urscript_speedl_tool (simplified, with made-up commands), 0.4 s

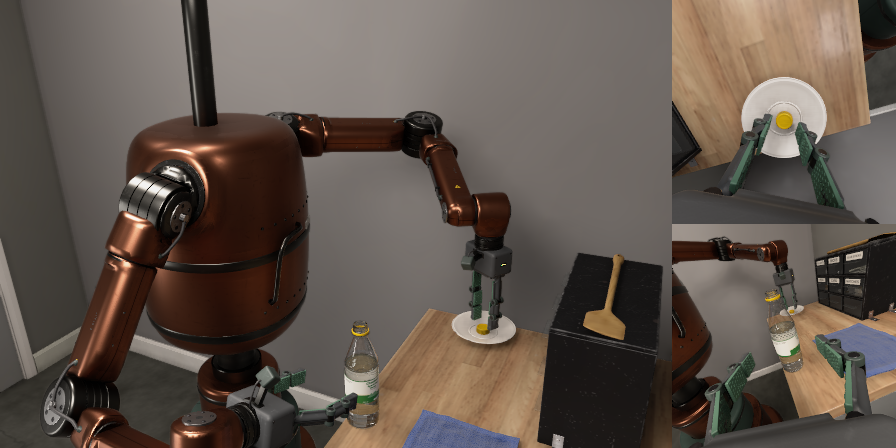R -47 632 826, 61 26 75, 78 0 -63, 104. L 322 721 1199, 0 100 0, -48 0 88, 44. Camera 770, -1 37 93, 100 4 0

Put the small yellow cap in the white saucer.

right: speedl(in_tool([0.000, 0.000, 0.000, 0.00, 0.00, 0.00]), a=5)
right: rq_move(63)
left: speedl(in_tool([0.000, 0.001, -0.161, 0.00, 0.00, 0.00]), a=5)
left: rq_move(174)
